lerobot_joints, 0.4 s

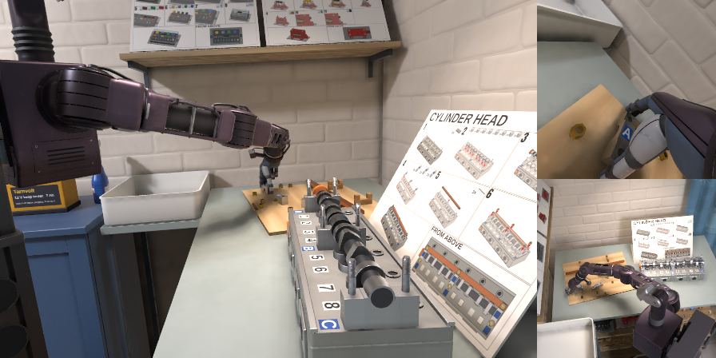R joints 75 16 -82 40 101 -52 -42, 655 -51 24, 0 0 -100, 55 83 -1, 81, tips 12 -11 103, 20 89 104, 5 90 105, -8 34 55, -18 33 50. Torso joints 633. Base. Camera -203 -811 294, 74 64 -21, 65 -76 -5
{"j1.pos": 74.9, "j2.pos": 15.7, "j3.pos": -82.1, "j4.pos": 40.3, "j5.pos": 101.5, "j6.pos": -51.6, "j7.pos": -41.9, "grip.pos": 100, "thumb_x.pos": 12.3, "thumb_y.pos": -11.1, "thumb_z.pos": 103.0, "index_x.pos": 20.1, "index_y.pos": 89.0, "index_z.pos": 104.3, "middle_x.pos": 5.4, "middle_y.pos": 89.6, "middle_z.pos": 105.2, "ring_x.pos": -8.4, "ring_y.pos": 34.2, "ring_z.pos": 55.2, "little_x.pos": -18.1, "little_y.pos": 33.0, "little_z.pos": 50.1, "t1.pos": 633.0, "forward.pos": 0.0, "left.pos": 0.0, "turn_left.pos": 0.0}

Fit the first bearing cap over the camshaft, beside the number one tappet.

{"j1.pos": 75.0, "j2.pos": 15.8, "j3.pos": -82.1, "j4.pos": 40.4, "j5.pos": 101.5, "j6.pos": -51.6, "j7.pos": -41.9, "grip.pos": 88, "thumb_x.pos": 12.3, "thumb_y.pos": -1.1, "thumb_z.pos": 105.0, "index_x.pos": 20.0, "index_y.pos": 80.7, "index_z.pos": 105.6, "middle_x.pos": 5.4, "middle_y.pos": 82.4, "middle_z.pos": 105.2, "ring_x.pos": -8.5, "ring_y.pos": 34.7, "ring_z.pos": 55.2, "little_x.pos": -17.9, "little_y.pos": 33.1, "little_z.pos": 50.1, "t1.pos": 633.0, "forward.pos": 0.0, "left.pos": 0.0, "turn_left.pos": 0.0}
